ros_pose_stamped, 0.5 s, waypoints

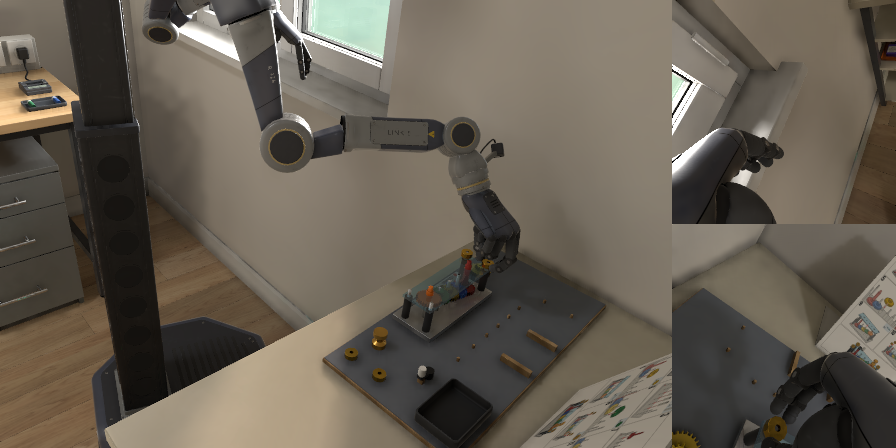R 488 -505 92, 0 0 -100, 30 -95 0, 19, tips 17 29 124, 24 64 124, 7 63 124, -10 40 59, -22 40 54. L 314 178 253, -16 6 -98, -92 34 17, 96, tips 15 12 123, 21 -106 124, 4 -106 125, -13 -107 122, -28 -104 102. Base. Camera -163 -1142 671, 39 76 -53, 91 -41 8
right_pose: {position: {x: 0.4876, y: -0.5046, z: 0.0918}, orientation: {x: -0.989, y: -0.150, z: -0.002, w: 0.002}}
right_gripper: {position: 0.0195}
right_thumb: {thumb_x: 0.0168, thumb_y: 0.0291, thumb_z: 0.1242}
right_index: {index_x: 0.0236, index_y: 0.0640, index_z: 0.1245}
right_middle: {middle_x: 0.0065, middle_y: 0.0631, middle_z: 0.1243}
right_ring: {ring_x: -0.0098, ring_y: 0.0396, ring_z: 0.0594}
right_little: {little_x: -0.0218, little_y: 0.0401, little_z: 0.0539}
left_pose: {position: {x: 0.3145, y: 0.1778, z: 0.2526}, orientation: {x: 0.571, y: -0.816, z: -0.071, w: 0.051}}
left_gripper: {position: 0.0960}
left_thumb: {thumb_x: 0.0150, thumb_y: 0.0121, thumb_z: 0.1231}
left_index: {index_x: 0.0211, index_y: -0.1057, index_z: 0.1242}
left_middle: {middle_x: 0.0040, middle_y: -0.1062, middle_z: 0.1253}
left_ring: {ring_x: -0.0125, ring_y: -0.1069, ring_z: 0.1216}
left_little: {little_x: -0.0281, little_y: -0.1044, little_z: 0.1022}
base: {forward: 0.0000, left: 0.0000, turn_left: 0.000}

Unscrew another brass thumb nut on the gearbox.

right_pose: {position: {x: 0.4884, y: -0.5044, z: 0.0906}, orientation: {x: -0.970, y: 0.244, z: -0.002, w: -0.002}}
right_gripper: {position: 0.0153}
right_thumb: {thumb_x: 0.0150, thumb_y: 0.0349, thumb_z: 0.1230}
right_index: {index_x: 0.0240, index_y: 0.0630, index_z: 0.1244}
right_middle: {middle_x: 0.0065, middle_y: 0.0624, middle_z: 0.1254}
right_ring: {ring_x: -0.0098, ring_y: 0.0406, ring_z: 0.0646}
right_little: {little_x: -0.0208, little_y: 0.0391, little_z: 0.0594}
left_pose: {position: {x: 0.3151, y: 0.1776, z: 0.2526}, orientation: {x: 0.571, y: -0.816, z: -0.071, w: 0.051}}
